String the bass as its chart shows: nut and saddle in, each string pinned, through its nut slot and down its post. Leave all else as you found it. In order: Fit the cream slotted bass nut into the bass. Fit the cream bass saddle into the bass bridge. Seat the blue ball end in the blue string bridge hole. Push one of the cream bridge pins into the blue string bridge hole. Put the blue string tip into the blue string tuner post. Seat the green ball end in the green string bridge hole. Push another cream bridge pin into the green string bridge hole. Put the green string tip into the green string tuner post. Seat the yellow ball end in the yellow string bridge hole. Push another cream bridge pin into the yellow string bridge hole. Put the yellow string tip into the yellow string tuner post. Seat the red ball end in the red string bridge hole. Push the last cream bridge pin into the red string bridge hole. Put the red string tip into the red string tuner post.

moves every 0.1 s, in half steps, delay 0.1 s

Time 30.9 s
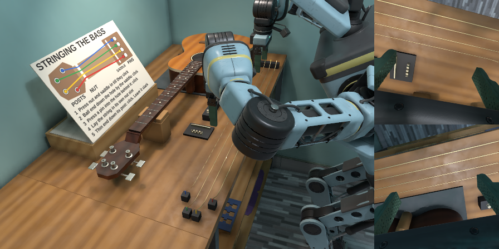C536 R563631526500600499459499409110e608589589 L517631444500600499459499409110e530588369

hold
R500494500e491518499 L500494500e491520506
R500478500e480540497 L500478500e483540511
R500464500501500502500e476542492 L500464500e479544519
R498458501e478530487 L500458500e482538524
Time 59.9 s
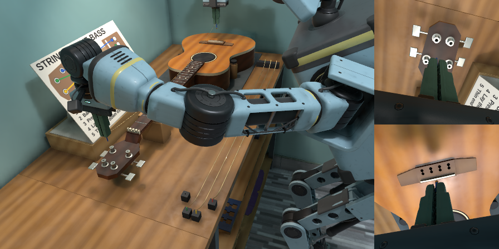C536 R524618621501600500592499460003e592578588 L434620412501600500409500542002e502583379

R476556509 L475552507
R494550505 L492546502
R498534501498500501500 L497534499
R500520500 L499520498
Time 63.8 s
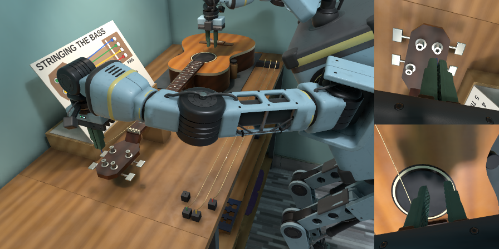C536 R519630577500600500591500459022e595579590 L431630412500600500409500542002e500588381

R495502394e474482481
R495502394
R495502394 L500500500502500499500
R495502394
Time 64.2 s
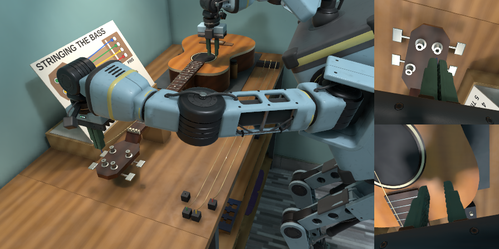C536 R518631556500600500591500459022e591576587 L431630412500600500409500542002e500587381

R494502395
R494502397
R496502396
R495508399
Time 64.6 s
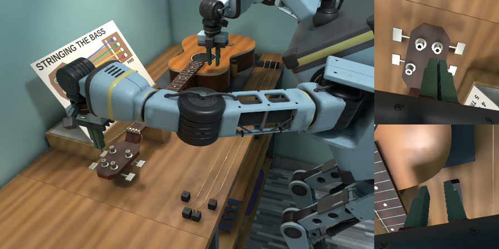C536 R517631530500600500591500459022e579574577 L431630412500600500409500542002e500588381

R497532411
R497556431e463512467
R498568461
R499568489
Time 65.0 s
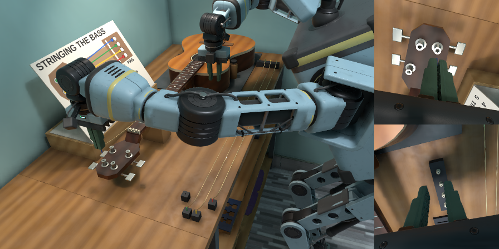C536 R517642515501600500591500459022e570576570 L431630412500600500409500542002e500588381

R502554499
R500536500 L500500500
R500518500
hold
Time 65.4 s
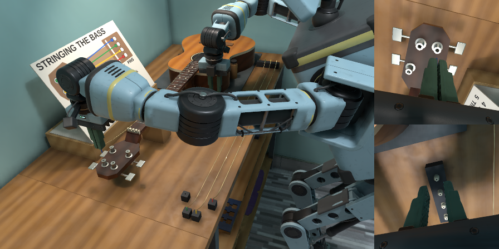C536 R517651515500600500591499459022e569581570 L431630412500600500409500542002e500588381

hold
hold
R500512500500500500496
R500524500
R501532502
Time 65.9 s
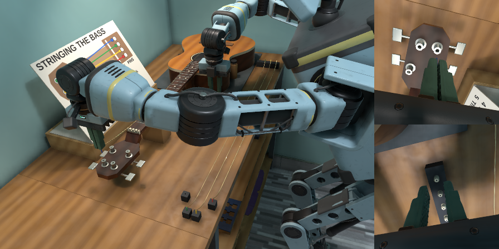C536 R517653515500600500591499459018e569582570 L431630412500600500409500542002e500588381

R501534502
R500532500
R500522500
R500510500
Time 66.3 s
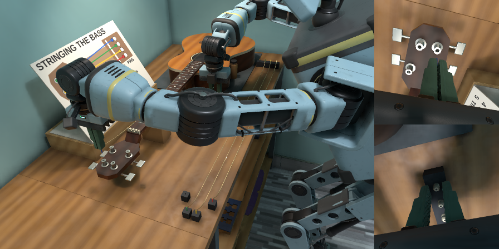C536 R517659515500600500591500459018e568586570 L431630412500600500409500542002e500588381

hold
hold
R500500500500500500482
hold
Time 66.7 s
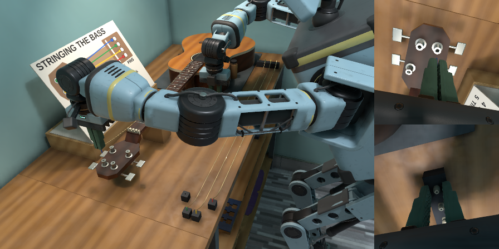C536 R517660515500600500591500459014e568586570 L431630412500600500409500542002e500588381

hold
hold
R500492500
R500478500
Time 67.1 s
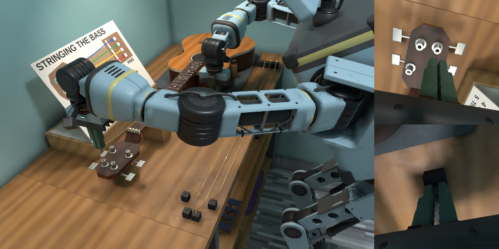C536 R517660515500600500591500459008e568586570 L431630412500600500409500542002e500588381

R500462500
R500444500
R498426501
R498414501
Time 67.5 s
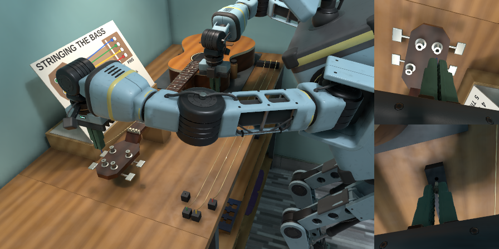C536 R517648515500600500591500459008e570580571 L431630412500600500409500542002e500588381

R499406507e517452499
R500404520e523450503
R503424545
R504456575
